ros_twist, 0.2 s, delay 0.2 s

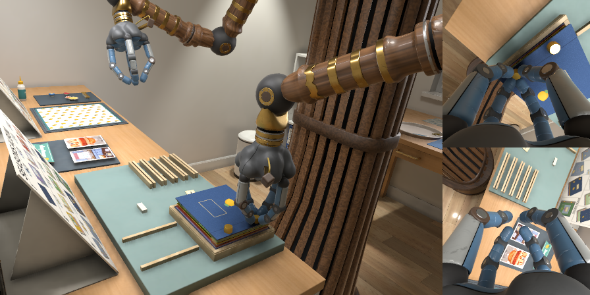R 525 -375 283, 1 50 -87, 94 -31 -17, 25, tips 0 -23 179, 22 0 179, 0 22 179, -22 0 179. L 479 206 93, 1 1 -100, 100 6 1, 13, tips 0 18 179, 17 -3 178, -1 -15 178, -14 -4 177. Base. Camera 979 676 531, -58 -72 -38, -80 59 10

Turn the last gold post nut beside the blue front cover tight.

right_twist: {linear: {x: 0.002, y: 0.001, z: -0.001}, angular: {x: 0.00, y: 0.00, z: 0.00}}
right_gripper: {position: 0.025}
right_thumb: {thumb_x: 0.000, thumb_y: 0.000, thumb_z: 0.000}
right_index: {index_x: 0.000, index_y: 0.000, index_z: 0.000}
right_middle: {middle_x: 0.000, middle_y: 0.000, middle_z: 0.000}
right_ring: {ring_x: 0.000, ring_y: 0.000, ring_z: 0.000}
left_twist: {linear: {x: -0.002, y: -0.002, z: -0.001}, angular: {x: 0.01, y: -0.04, z: -2.18}}
left_gripper: {position: 0.000}
left_thumb: {thumb_x: 0.000, thumb_y: 0.000, thumb_z: 0.000}
left_index: {index_x: 0.015, index_y: -0.022, index_z: 0.015}
left_middle: {middle_x: -0.027, middle_y: -0.007, middle_z: 0.009}
left_ring: {ring_x: 0.009, ring_y: 0.026, ring_z: -0.007}
cmd_vel: {linear: {x: 0.000, y: 0.000}, angular: {z: 0.00}}
